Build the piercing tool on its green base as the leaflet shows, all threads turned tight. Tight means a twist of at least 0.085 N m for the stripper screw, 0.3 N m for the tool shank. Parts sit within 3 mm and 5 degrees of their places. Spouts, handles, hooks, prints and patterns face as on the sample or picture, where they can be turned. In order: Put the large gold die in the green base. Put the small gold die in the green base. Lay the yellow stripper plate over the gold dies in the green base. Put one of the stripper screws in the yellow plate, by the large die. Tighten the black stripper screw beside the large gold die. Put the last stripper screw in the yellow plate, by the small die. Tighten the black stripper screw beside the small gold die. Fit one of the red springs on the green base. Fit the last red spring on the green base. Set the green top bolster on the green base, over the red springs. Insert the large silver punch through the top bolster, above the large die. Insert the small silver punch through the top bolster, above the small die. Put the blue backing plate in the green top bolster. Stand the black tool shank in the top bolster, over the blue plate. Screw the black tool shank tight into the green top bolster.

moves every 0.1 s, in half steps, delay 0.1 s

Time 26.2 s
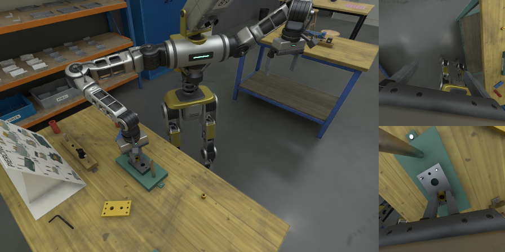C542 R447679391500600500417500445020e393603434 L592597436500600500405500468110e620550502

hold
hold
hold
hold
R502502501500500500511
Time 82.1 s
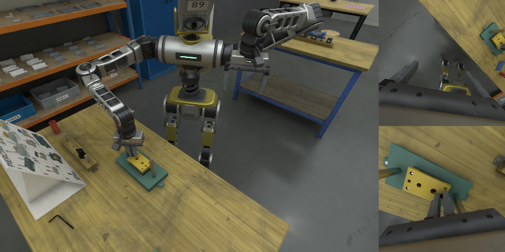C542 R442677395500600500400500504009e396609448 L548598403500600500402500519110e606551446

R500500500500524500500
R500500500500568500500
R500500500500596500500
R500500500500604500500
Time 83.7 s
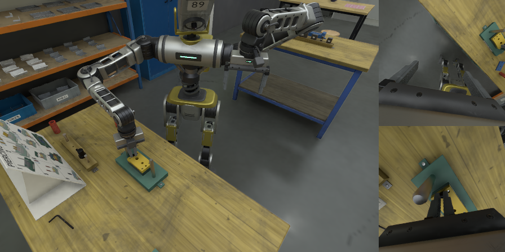C542 R442677395500600500593500536008e396613449 L548598403500600500402500519110e606551446

R499500497498608499500
R499500497500608500500
R499500497500606500500
R498500496500606500500
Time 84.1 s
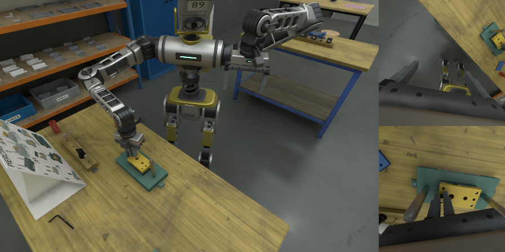C542 R443677395500600500590500457008e396615450 L548597403500600500402500519110e606551446

R498500496500608500500
R498500496500608500500e499500502
R498500496499606502500
R497500498499606502500
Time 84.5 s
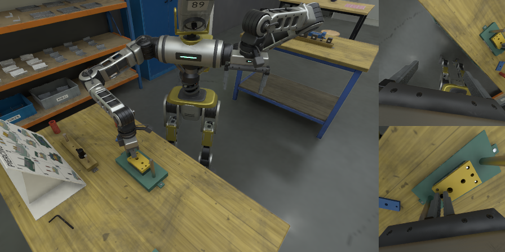C542 R443677395500600500532500405008e396617450 L548597403500600500402500519110e606551446

R497500498500608500500
R497500498500608500500
R497500498500582500500
R498500499500540500500
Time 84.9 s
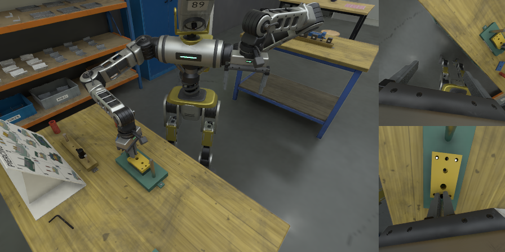C542 R443677395500600500456500410008e397619450 L548598403500600500402500519110e606551446

hold
hold
R497500501499500502510
R497500501499500502509
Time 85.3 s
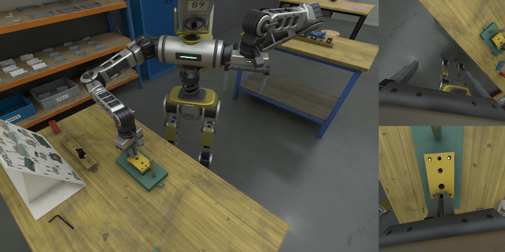C542 R443677395500600500447500415011e397619451 L548598403500600500402500519110e606551446

R500500500500492500500
R500500500500456500500
R500500500500416500500
R500500500500396500500
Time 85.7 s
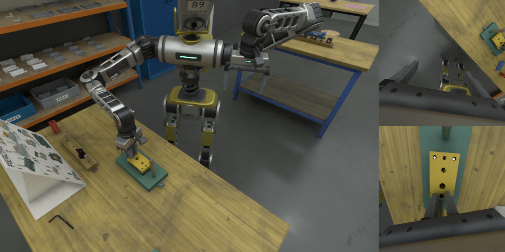C542 R442677395500600500468500405017e397619451 L548598403500600500402500519110e606551446

R500500500502394501500
R500500500502394501500
R500500500500392500500
R500500500500392500500
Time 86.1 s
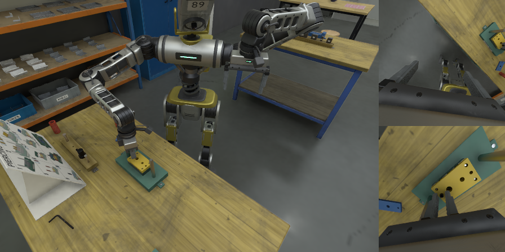C542 R442677395500600500536500407017e397617450 L548598403500600500402500519110e606551446

R500500500500394500500
R501498498500394500500
R500498500500394500500e496482500
R500500500500394500500
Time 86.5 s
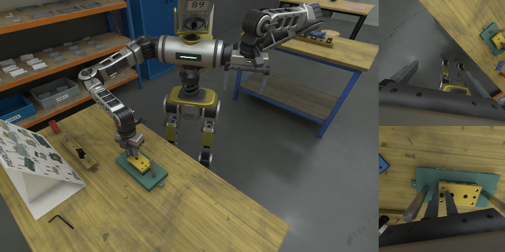C542 R442677395500600500596500471017e396616450 L548598403500600500402500519110e606551446

R500500500500392500500
R500500500500392500500
R500500500500394500500
R500500500500394500500
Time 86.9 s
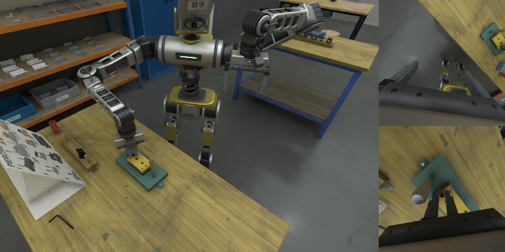C542 R442677395500600500592500540017e396613449 L548598403500600500402500519110e606551446

R500500500500394500500
R500500500500394500500
R500500500500392500500
R500500500500392500500
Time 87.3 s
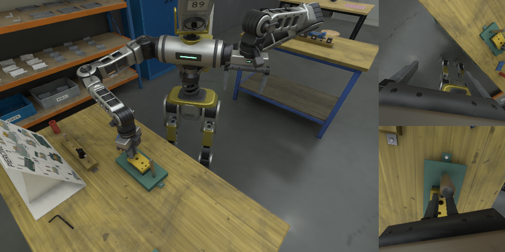C542 R442677395500600500525500597017e396612449 L548598403500600500402500519110e606551446

R500500500500394500500
R500500500500394500500
R500500500500394500500
R500500500500394500500
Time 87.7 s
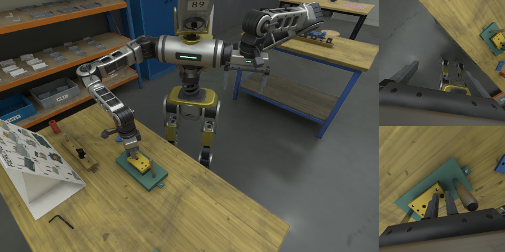C542 R442677395500600500448500585017e396611449 L548598403500600500402500519110e606551446

R500500500500392500500e499486497
R500500500500392500500
R500498500499400502500
R502500501500438500500
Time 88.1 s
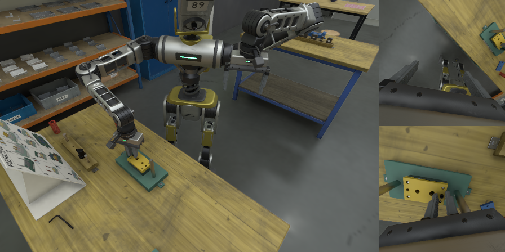C542 R442677395500600500405500531017e396609449 L548598403500600500402500519110e606551446

R500500500
hold
R500500500500500500483
hold
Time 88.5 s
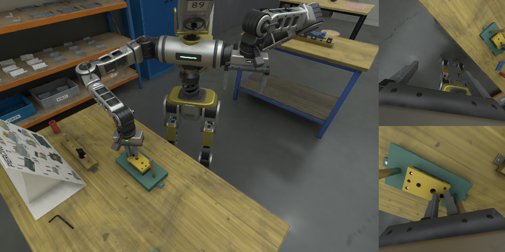C542 R442677395500600500400500504017e396608449 L548598403500600500402500519110e606551446

hold
hold
R500500500500508500500
R500500500500546500500
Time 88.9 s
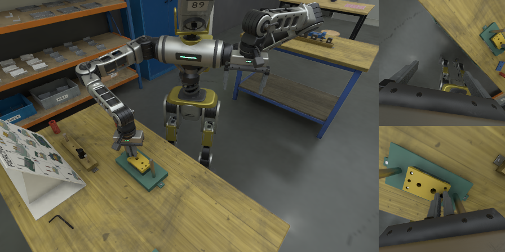C542 R442677395501600500400501504008e396608449 L548598403500600500402500519110e606551446

R500500500500584500500
R500500500500602500500
R500500500500606500500
R500500500500606500500
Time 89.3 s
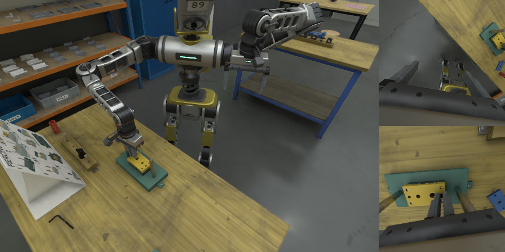C542 R442677395500600500421500562008e396609449 L548598403500600500402500519110e605551446

R500500500500606500500
R500500500500608500500
R500500500500608500500
R501500498500606500500e500498500
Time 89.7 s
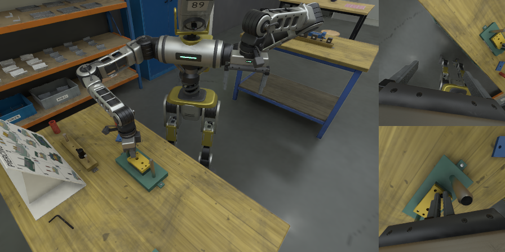C542 R442677395500600500490500600008e396611449 L548598403500600500402500519110e606551446

R501500498501606498500
R501500498500606500500
R501500498500606500500
R501500498498608499500
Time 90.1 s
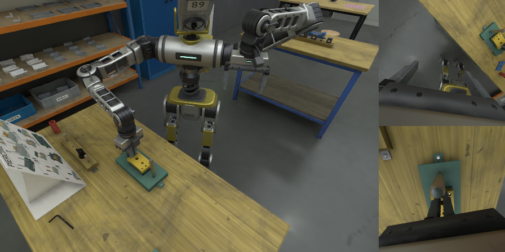C542 R442677395500600500557500582008e396612449 L548598403500600500402500519110e606551446

R499500497498608499500
R499500497500606500500
R499500497500606500500
R499500497500606500500
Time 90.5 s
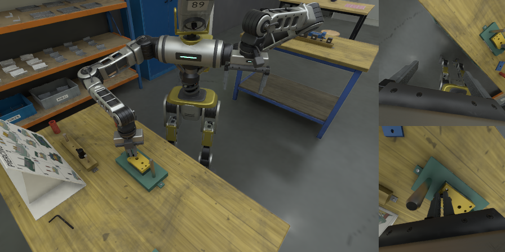C542 R442677395500600501600500506008e396614449 L548598403500600500402500519110e606551446

R499500497498608499500
R499500497497608501500
R499500497500606500500e499500502
R499500497500606500500
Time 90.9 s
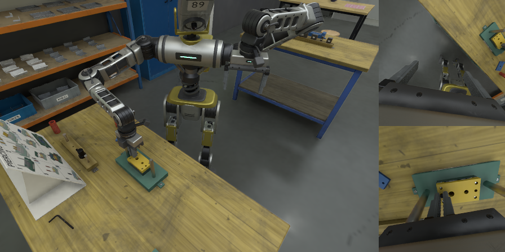C542 R443677395500600500580500440008e396616450 L548598403500600500402500519110e606551446

R499500497500608500500
R498500499500608500500
R498500499500608500500
R498500499500608500500
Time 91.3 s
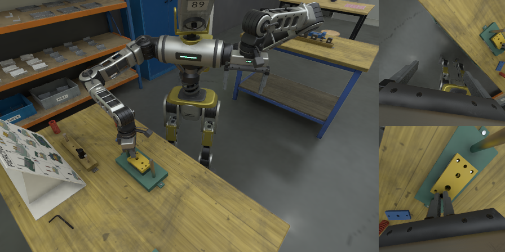C542 R443677395500600500513500401008e396617450 L548598403500600500402500519110e606551446

R498500499500602500500
R501500498500564500500
R501500498500524500500
hold
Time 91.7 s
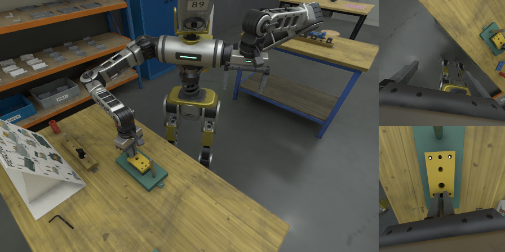C542 R442677395500600500448500415009e397619451 L548598403500600500402500519110e606551446

hold
R501500498500500500511
hold
hold
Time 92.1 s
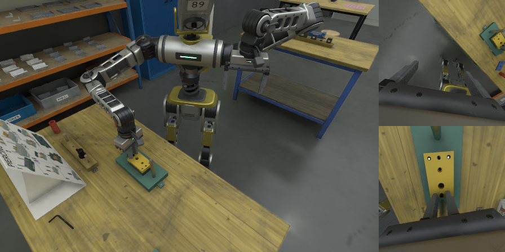C542 R442677395500600500447500415020e397619451 L548598403500600500402500519110e606551446

R500500500
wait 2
R500488500
R500472500
R500444500
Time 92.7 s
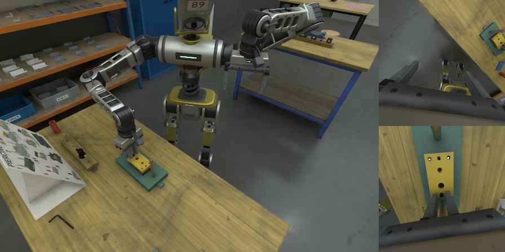C542 R442675395500600500447500415020e397619450 L548598403500600500402500519110e606551446

R497424501500498500500
R489414503500490500500
R478418505500478500513
R463446508500462500500
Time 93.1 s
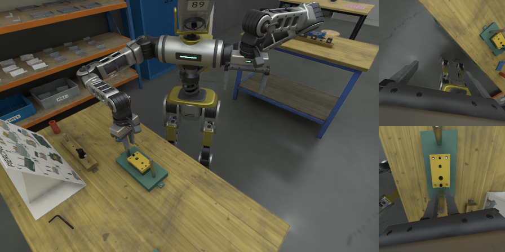C542 R441658395500600500452500412022e395613450 L548598403500600500402500519110e606551446

R450478510500448500500
R443498513500444500500
R443506513500442500500
R443508513500442500500
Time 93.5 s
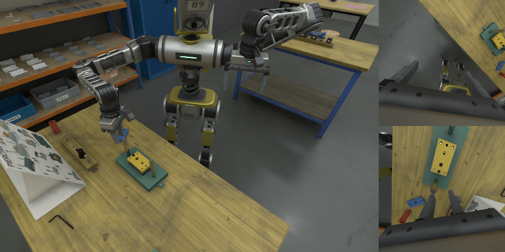C542 R431654397500600500482500402033e390609456 L548598403500600500402500519110e606551446

R444510511500442500500
R444510511500442500500
R443510513501442503500
R443508513499442502500
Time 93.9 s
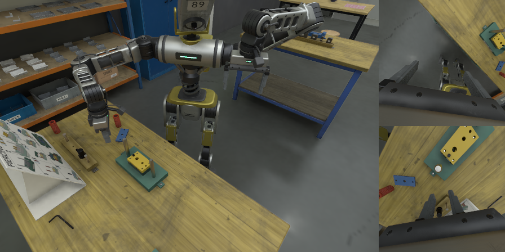C542 R418656400500600500531500405033e385608463 L548598403500600500402500519110e606551446

R443508513500442500500
R444508511500442500500
R444508511500442500500
R443508513500442500500
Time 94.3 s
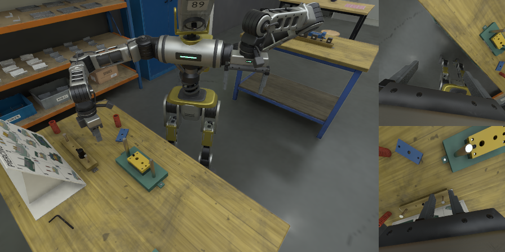C542 R405658403500600500569500427033e382608470 L548598403500600500402500519110e606551446

R442508512500442500500
R442510512499442502500e490488524
R443510513499442502500
R444508511500442500500
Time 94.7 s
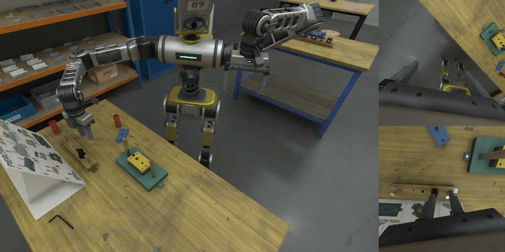C542 R394659405500600500591500458033e379606476 L548598403500600500402500519110e606551446

R444508511500442500500
R443508513500442500500
R446510512500444500500
R449526511499448502500
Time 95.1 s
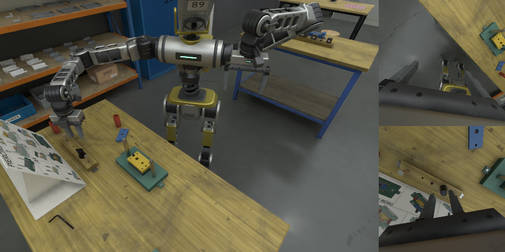C542 R382661408501600500600499501033e378606480 L548598403500600500402500519110e606551446

R457546509499456502500
R474558505500472500500
R490560501
R500548500
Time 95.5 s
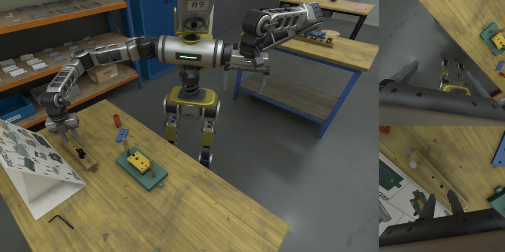C542 R372672410501600500595500532033e378608481 L548598403500600500402500519110e606551446

R500530500
R500514500
hold
hold
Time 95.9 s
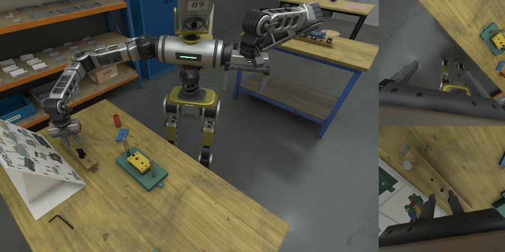C542 R372677410500600500595500532033e378610481 L548598403500600500402500519110e606551446

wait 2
R500510500
R500522500
R500530500502498501500
R500530500
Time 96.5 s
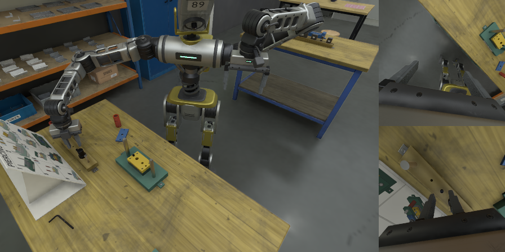C542 R373680410500600500595500532033e379611480 L548598403500600500402500519110e606551446

R500524500
R500518500
hold
hold
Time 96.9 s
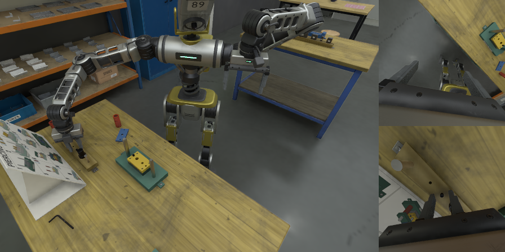C542 R373685410500600501594500533033e379613479 L548598403500600500402500519110e606551446

R500500500498500499468
hold
hold
hold
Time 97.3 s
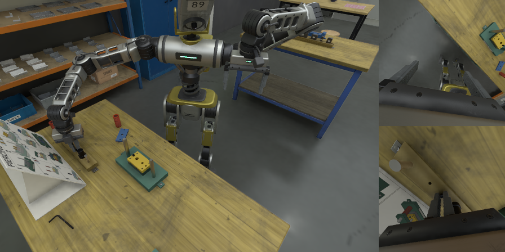C542 R373685410500600500594500533009e379613479 L548598403500600500402500519110e606551446

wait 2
R500486500
R500470500
R503446499
R508428498502496501500
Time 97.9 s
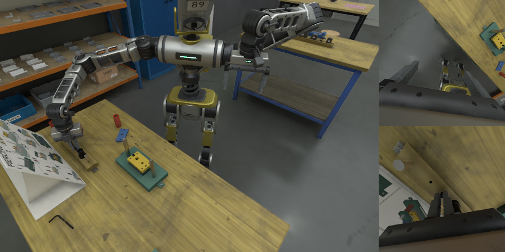C542 R373683410500600500594500533008e379612480 L548598403500600500402500519110e606551446

R532426489502484501500
R558436481500470500500
R582460472500456500500
R596482469500450500500
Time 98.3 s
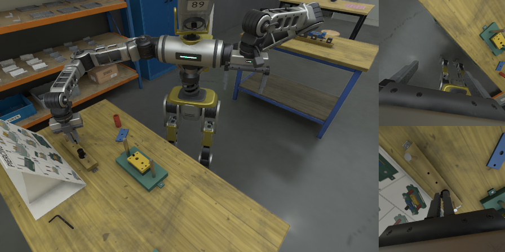C542 R379667408500600500590500544008e378608480 L548598403500600500402500519110e606551446

R599494466500448500500e515498455
R599496466500448500500
R599494466501448498500
R600496469501446498500
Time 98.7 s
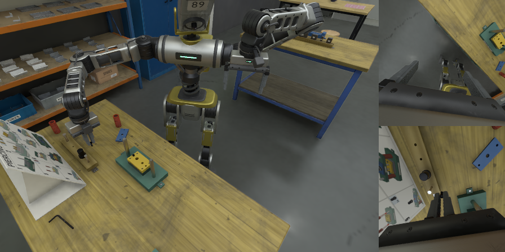C542 R401664400499600500566501575008e382608470 L548598403500600500402500519110e606551446

R599494466500446500500
R599494466500448500500
R599494466500448500500
R598496468500448500500
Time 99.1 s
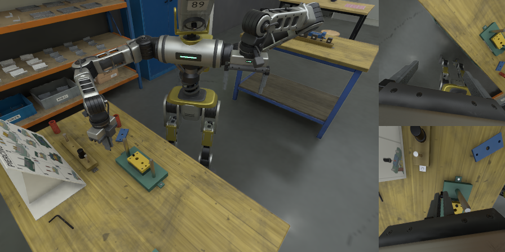C542 R423663393500600500531500595008e389609457 L548598403500600500402500519110e606551446

R598494468498448499500
R598496468498448499500
R594502468500450500500
R585512472500456500500
